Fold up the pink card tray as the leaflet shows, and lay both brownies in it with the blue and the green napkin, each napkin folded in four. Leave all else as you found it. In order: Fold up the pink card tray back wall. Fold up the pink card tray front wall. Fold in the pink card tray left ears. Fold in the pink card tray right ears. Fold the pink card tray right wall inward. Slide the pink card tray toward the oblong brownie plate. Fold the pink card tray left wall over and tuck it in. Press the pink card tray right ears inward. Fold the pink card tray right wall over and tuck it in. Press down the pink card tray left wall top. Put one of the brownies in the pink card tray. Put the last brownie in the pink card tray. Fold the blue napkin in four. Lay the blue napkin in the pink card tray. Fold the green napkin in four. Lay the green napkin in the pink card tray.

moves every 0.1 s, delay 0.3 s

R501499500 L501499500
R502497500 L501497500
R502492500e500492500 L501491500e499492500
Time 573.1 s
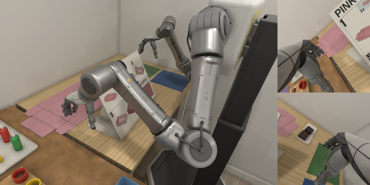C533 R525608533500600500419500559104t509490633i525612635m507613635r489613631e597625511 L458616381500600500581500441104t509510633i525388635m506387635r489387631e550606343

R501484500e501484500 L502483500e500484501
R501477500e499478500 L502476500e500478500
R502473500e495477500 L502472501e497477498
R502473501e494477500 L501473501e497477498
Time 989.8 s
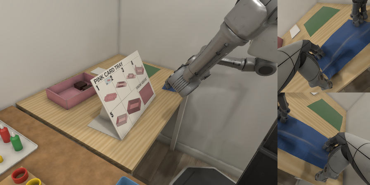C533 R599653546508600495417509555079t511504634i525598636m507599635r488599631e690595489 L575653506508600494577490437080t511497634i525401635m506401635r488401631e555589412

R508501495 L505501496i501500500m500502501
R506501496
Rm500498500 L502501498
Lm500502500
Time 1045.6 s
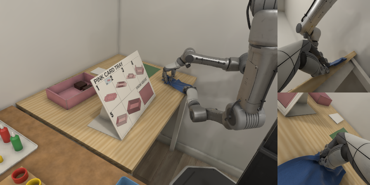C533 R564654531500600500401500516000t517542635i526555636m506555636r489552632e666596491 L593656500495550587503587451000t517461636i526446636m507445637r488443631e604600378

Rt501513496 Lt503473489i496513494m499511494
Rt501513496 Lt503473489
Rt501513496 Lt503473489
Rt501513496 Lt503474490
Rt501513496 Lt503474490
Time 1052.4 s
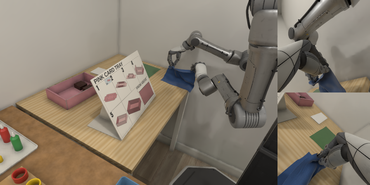C533 R571629545499600500405499531000t517543635i525555636m507555635r489552632e670594497 L604624519495550587503587450000t517459635i521445636m507447636r488448631e606600378

Rt503523491 Lt503475490e474503501
Rt503523491 Lt503475490e469502502
Rt503523491 Lt503474490e462502505
Rt503523491 L500499499t503474490e455500509
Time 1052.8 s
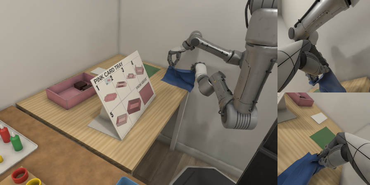C533 R570629545499600500405499531000t517543635i525555636m507555635r489552632e670594497 L604624519494550587504587451000t517459635i521445636m507447636r488448631e599601378

Rt503523491 L501499499500501500500t503474490e449497514
Rt503523491 Lt503474490e446493520
Rt503523491 Lt503474490e446489525
Rt503523491 Lt503474490e448485530
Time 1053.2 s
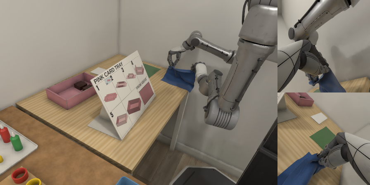C533 R571629545499600500405499531000t517543635i525555636m507555635r489552632e670594497 L604624519494549587504587451000t517459635i521445636m507447636r488448631e584602379

R502499500t503523491 L501500500t503474490e457483534
R506501505501501499500t503523491 L506501506t503474490e477487532
R509503510502503499500t503523491 L511501511t503474490e498494525
R511504513502504499500t503523491 L515501513t503474490e510499518
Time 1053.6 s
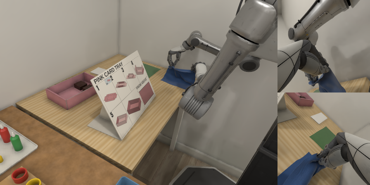C533 R570629545499600500405499531000t517543635i525555636m507555635r489552632e670594497 L604624519495549587503587451000t517459635i521445636m507447636r488448631e562598389

R511504513503503499500t503523491 L515501513t503474490e514500516
R510504512503503499500t503523491 L514501513t503474490
R510505511503503499500t503523491 L513502513t503474490
R509506511503503499500t503523491 L513505513t503474490
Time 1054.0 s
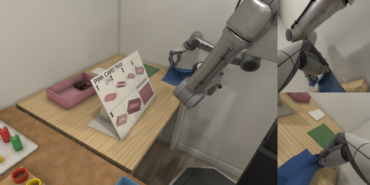C533 R574631549501600502406500535000t517543635i525555636m507555635r489552632e672594497 L608625524495549587503587451000t517459635i521445636m507447636r488448631e558595400

R509508511503503499500t503523491 L513507513t503474490
R508508510503503499500t503523491 L512508513t503474490e515496519
R508508510503503499500t503523491 L512508512t503474490e511493524
R509508510504504499500t503523491 L511508512t503474490e510491526
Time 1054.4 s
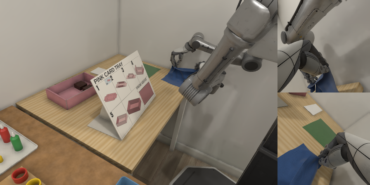C533 R578634555502600506408500539000t517543635i525555636m507555635r489552632e674593498 L614627530495549587503587451000t517459635i521445636m507447636r488448631e565595406

R508507509503503499500t503523491 L510507511t503474490e512493521
R504504504t503523491 L506504506t503474490
Rt503523491 Lt503475490
R499498498501500500500t503523491 L500499498t503474490
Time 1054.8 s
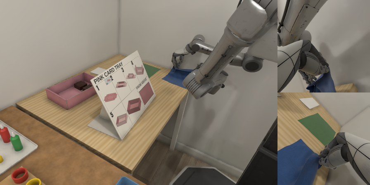C533 R582637560504599510410499544000t517543635i525555636m507555635r489552632e675594497 L619631536495549587503587451000t517459635i521445636m507447636r488448631e571592415

Rt503523491 Lt503474490
Rt503523491 Lt503474490
Rt503523491 Lt503474490
Rt503523491 Lt503474490
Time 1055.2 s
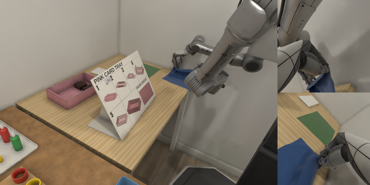C533 R583638561505599511410499544000t517543635i525555636m507555635r489552632e675594497 L620632537495550587503587451000t517459635i521445636m507447636r488448631e573591417

R500499499t503523491 Lt503474490e496496506
Rt503523491 Lt503474490e492492513
Rt503523491 Lt503474490e491490515
R500502500t503523491 L500502499t503474490
R501505500t503523491 L500506500t503474490
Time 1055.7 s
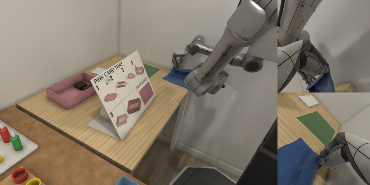C533 R583638561505599511410499544000t517543635i525555636m507555635r489552632e675594497 L620632537495550587503587450000t517459635i521445636m507447636r488448631e572591418

R501507500t503523491 L501508500t503474490
R501508500t503523491 L501508499t503474490
R500506500t503523491 L499507497t503475490
R499505498499500500500t503523491 L497507496t503474490
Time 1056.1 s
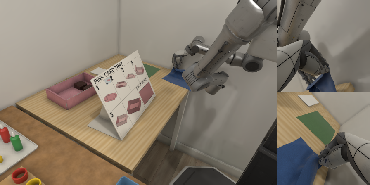C533 R583639561505599511410499544000t517543635i525555636m507555635r489552632e675594496 L620633537495550587503587451000t517459635i521445636m507447636r488448631e571588422

R498505496t503523491 L496506495t503474490e500500501
R497505495499500501500t503523491 L497506494t503474490e499500500
R496503494497500502500t503523491 L494505490t503475490e496504493
R495501493496500502500t503523491 L491503486t503475490e492506487
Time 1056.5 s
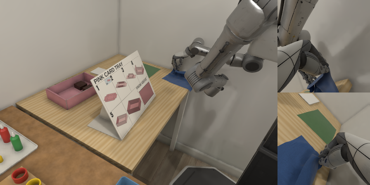C533 R583643562505599511410500544000t517543635i525555636m507555635r489552632e675594496 L620637537495550587503587451000t517459635i521445636m507447636r488448631e573589422

R494500492495500502500t503523491 L489501485t503474490e488505487
R494500491495500503500t503523491 L489501485t503474490e487503489
R494501492494500503500t503523491 L489503485t503474490e488503490
R494502492494500503500t503523491 L489505485t503475490e490502490
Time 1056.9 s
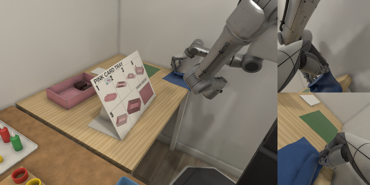C533 R581645560503600507410500544000t517543635i525555636m507555635r489552632e674594496 L617639534495550587503587450000t517459635i521445636m507447636r488448631e571590419

R494502491494500503500t503523491 L489506485t503475490e491502490
R494501491494500503500t503523491 L490506485t503474490e492502491
R496500494496500502500t503523491 L493504489t503474490
Rt503523491 Lt503475490
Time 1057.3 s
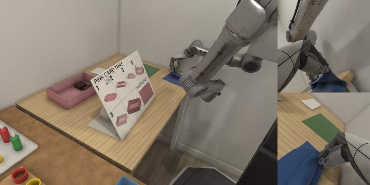C533 R578646556499600498410500544000t517543635i525555636m507555635r489552632e673594496 L612641528495550587503587450000t517459635i521445636m507447636r488448631e566591414

Rt503523491 Lt503475490
Rt503523491 Lt503475490
Rt503523491 Lt503474490
Rt503523491 Lt503474490
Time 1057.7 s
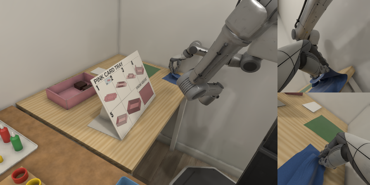C533 R577646554496600493410500544000t517543635i525555636m507555635r489552632e672594496 L609643524495550587503587450000t517459635i521445636m507447636r488448631e563592411

Rt503523491 Lt503475490
Rt503523491 Lt503475490
Rt503523491 Lt503475490
Rt503523491 Lt503475490
Rt503523491 Lt503475490
Rt503523491 Lt503475490
R499499498500500501500t503523491 L498500497t503475490
R497500495501498504500t503523491 L495502494t503475490
R495500493502497506500t503523491 L493504491t503475490
R495500493502497506500t503523491 L492505490t503475490
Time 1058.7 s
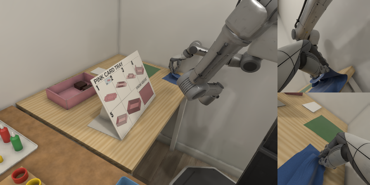C533 R577646554496600493410500544000t517543635i525555636m507555635r489552632e672594496 L609643524495550587503587450000t517459635i521445636m507447636r488448631e563592411

R494500493502497506500t503523491 L491505490t503475490
R494501493502496507500t503523490 L491505491t503475490
R494501493502496507500t503523490 L491505491t503475490
R495500493502496506500t503523490 L492505491t503475490
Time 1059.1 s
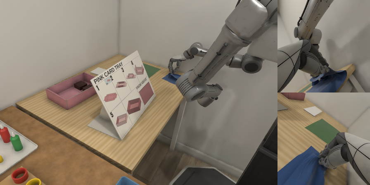C533 R575646552489599494409493541000t517543635i525555636m507555635r489552632e673595494 L607645521495550587503587450000t517459635i521445636m507447636r488448631e562593409

R496500494502497505500t503523491 L494504492t503475490
Rt503523491 Lt503475490
Rt503523491 Lt503475490
Rt503523491 L500499499t503475490
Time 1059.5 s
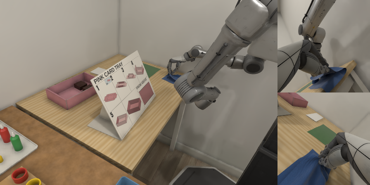C533 R572647550481598496408483535000t517543635i525555636m507555635r489552632e675595493 L603647518495550587503587450000t517459635i521445636m507447636r488448631e560593406

Rt503523491 Lt503475490
R500500498t503523491 L500500498t503475490
R500502497501500499500t503523491 L500502497t503475490
R500504496502500498500t503523490 L500504496t503475490
R501505497502500498500t503523490 L501504496t503475490e502500503
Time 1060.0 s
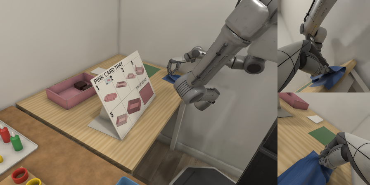C533 R571647549478598497408481534000t517543635i525555636m507555635r489552632e676595493 L602648517495550587503587450000t517459635i521445636m507447636r488448631e559593406

R501506497502501498500t503523491 L501504496t503475490e502500504
R501506497502501498500t503523491 L501504497t503475490
R501505496502500498500t503523491 L501504497t503475490
R501505496502500498500t503523491 L501504496t503475490
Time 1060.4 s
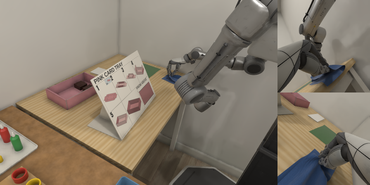C533 R571649549480598499408482534000t517543635i525555636m507555635r489552632e675596492 L602649516495550587503587451000t517459635i521445636m507447636r488448631e560593406

R501504497502500499500t503523491 L501504496t503475490
R500502498t503523491 Lt503475490
Rt503523491 Lt503475490
Rt503523491 Lt503475490
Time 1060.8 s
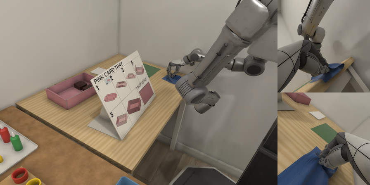C533 R572652548483599501407484534000t517543635i525555636m507555635r489552632e675597490 L603652515495550587503587450000t517459635i521445636m507447636r488448631e561594406

Rt503523491 Lt503475490
Rt503523491 Lt503475490
R499499498500498497500t503523491 Lt503475490
R498500497500495494500t503523491 L499500498t503475490
R497500497500493493500t503523491 L498500497t503475490
R497500498500492492500t503523491e490494516 Lt503475490
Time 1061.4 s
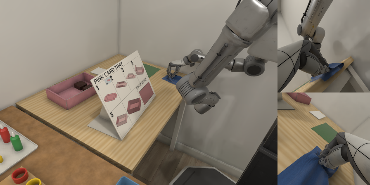C533 R572653548484599502407484534000t517543635i525555636m507555635r489552632e674597489 L603652515495550587503587450000t517459635i521445636m507447636r488448631e562594406

R497500497500492492500t503523491 L499499497t503475490
R497500497499492493500t503523491 L499499497t503475490
R498501498499494495500t503523491 L499500497t503475490
R499503499t503523491m499493497 L499500497t503475490
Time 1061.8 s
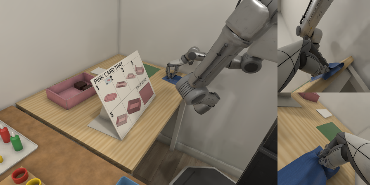C533 R571653547494600501403494524000t517543635i525555636m507555635r489552632e672595495 L602652514495550587503587450000t517459635i521445636m507447636r488448631e561594406

R499502499t502519493i497489496m499495498r500501500 Lt503475490
R498501498t501511497i499494498m499498499r500503500 Lt503475490
R498501499t500500499i500504500m499504500r500508500 Lt503475490
R498501499t500502499i500503500m500502500r500504500 Lt503475490
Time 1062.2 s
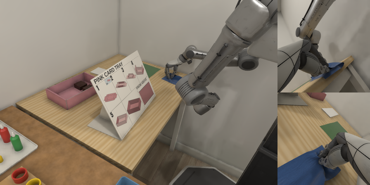C533 R571654547500600500402500517000t517543635i525555636m507555635r489552632e669593499 L602653514495550587503587450000t517459635i521445636m507447636r488448631e561594405

R498501499t500500499i500509501m500505500r500505500 Lt503475490
R497500499t501503499i501508500m500501500r500501500 Lt503475490
R497500499t500500499i501509497m500504500r500504500 Lt503475490
R498501499t500501500i501508499m500500501r500500499 Lt503475490
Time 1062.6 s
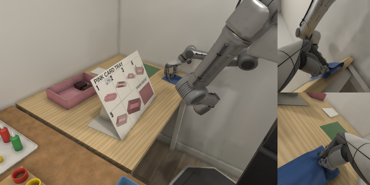C533 R570654547500600500402500517000t517541635i524555636m506557635r489558632e668593499 L602653513495550587503587450000t517459635i521445636m507447636r488448631e561594405

R498500499t499497500i501509499m500504500r500503500 Lt503475490
R498500499t499496500i500502501m500505500r500503500 Lt503475490
R497500499t499492500i499502501m500510500r500507500 Lt503475490
R497500499i499498501m500504501r500503500 Lt503475490
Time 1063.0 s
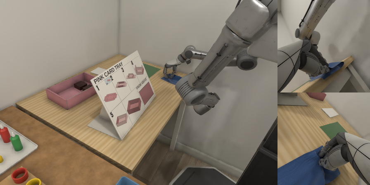C533 R569654547500600500402500517004t517541634i525564635m506559635r489560631e667593500 L602653514495550587503587450000t517459635i521445636m507447636r488448631e561594405

R498500499t499491500i500503501m500505501r500505500 Lt503475490
R498500499m500502500r500502500 Lt503475490
R498500499t499492499i500508500m500506500r500505500 Lt503475490
R497500499t499493500i500512500m500510500r500507500 Lt503475490
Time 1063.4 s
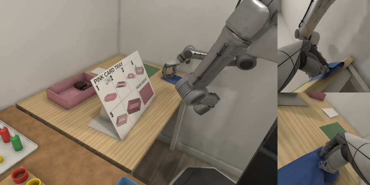C533 R568654547500600500402500517014t516535634i524564635m506566635r489566631e666592500 L602653513495550587503587450000t517459635i521445636m507447636r488448631e561594405

Rt499496500i500514500m500512500r500508500 Lt503475490
Rt500499501i500512501m500510501r500505500 Lt503475490
Lt503475490
Rt500503500i500502500m500502500r500498500 Lt503475490
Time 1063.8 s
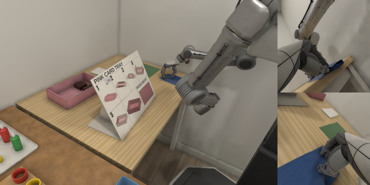C533 R567654547500600500402500517028t515526633i524570635m506571635r489571631e666592500 L602653514495550587503587450000t517459635i521445636m507447636r488448631e561594405

R500500499t501509499i500496500m500498500r500497500 Lt503475490
Rt501513497i500492499m500495499 Lt503475490
Rt501513497i500491499 Lt503475490
Rt500507498m500496500r500498500 Lt503475490
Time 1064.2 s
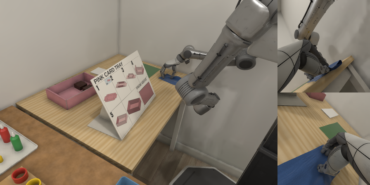C533 R567654547500600500402500517036t515527634i524579635m506579635r489575631e665592500 L602653514495550587503587450000t517459635i521445636m507447636r488448631e561594405

Rt498488502i501504501m500501501r500503500 Lt503475490
Lt503475490
Ri501507501 Lt503475490
R500499499i500505501m500502501 Lt503475490
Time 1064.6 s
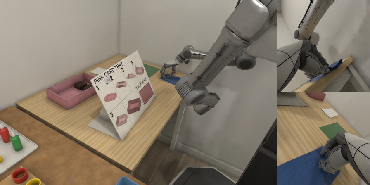C533 R567654547500600500402500517016t517540631i524571634m506574634r489573631e665592500 L602653514495550587503587450000t517459635i521445636m507447636r488448631e561594405

R500495499 Lt503475490
R500491499 Lt503475490
R500488499i500499500 Lt503475490
R500486499i500498500m500499500 Lt503475490
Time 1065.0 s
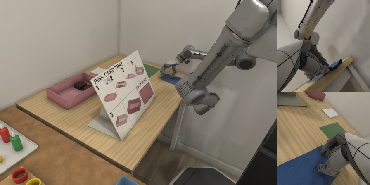C533 R567654547500600500402500517034t515527634i525577635m506576635r489576631e665592500 L602653513495550587503587450000t517459635i521445636m507447636r488448631e561594405

R500485499 L497498497t503475490
R501486499500501500500i500499500 L495498496t503475490
R502489498501504500500 L493498496t503475490
R503491497500508500500 L493498496t503475490
